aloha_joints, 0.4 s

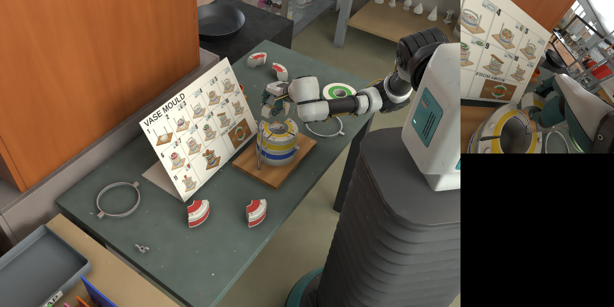R joints -19 32 126 -18 -97 80, 304 -444 171, 7 -17 -98, 34 -92 18, 22, tips 15 28 124, 24 66 125, 6 65 125, -10 43 56, -22 42 51. Torso joints 444. Base. Camera 600 668 1148, -10 -68 -72, -99 14 0
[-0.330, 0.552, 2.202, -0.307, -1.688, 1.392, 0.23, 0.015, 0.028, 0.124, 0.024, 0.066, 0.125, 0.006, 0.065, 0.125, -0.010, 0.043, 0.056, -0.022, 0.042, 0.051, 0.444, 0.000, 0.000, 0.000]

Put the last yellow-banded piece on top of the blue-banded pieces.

[-0.324, 0.521, 2.176, -0.336, -1.668, 1.371, 0.08, 0.017, 0.045, 0.118, 0.023, 0.059, 0.123, 0.005, 0.056, 0.122, -0.010, 0.043, 0.056, -0.021, 0.042, 0.051, 0.444, 0.000, 0.000, 0.000]
